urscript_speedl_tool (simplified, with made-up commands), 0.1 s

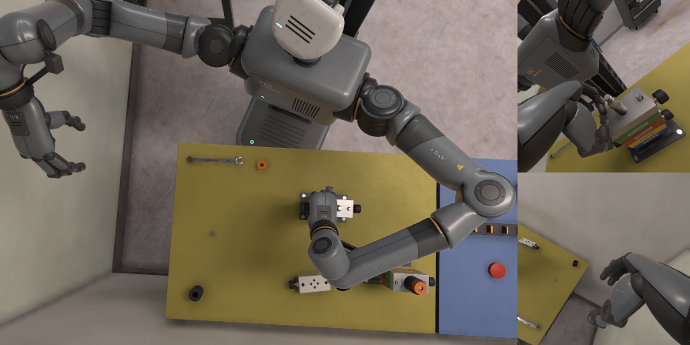R -354 654 111, 18 98 -1, -7 0 -100, 61, tips 17 8 124, 27 85 125, 6 86 124, -13 40 66. L 171 942 -7, 0 100 1, -7 1 -100, 8, tips 17 -28 107, 25 -61 109, 6 -44 63, -13 -42 58. Base. Camera 1126, 0 100 9, 100 0 0

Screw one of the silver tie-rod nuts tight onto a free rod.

right: speedl(in_tool([0.000, 0.000, 0.000, 0.00, 0.00, 0.00]), a=5)
right: rq_move(94)
right: set_thumb([0.000, 0.000, 0.000])
right: set_index([0.000, 0.000, 0.000])
right: set_middle([0.000, 0.000, 0.000])
right: set_ring([0.000, 0.000, 0.000])
left: speedl(in_tool([0.053, -0.038, -0.005, 0.00, 0.00, 0.00]), a=5)
left: rq_move(234)
left: set_thumb([0.000, 0.000, 0.000])
left: set_index([0.000, 0.000, 0.000])
left: set_middle([0.000, -0.005, 0.023])
left: set_ring([0.000, 0.002, 0.017])
set_base([0.000, 0.000, 0.00])
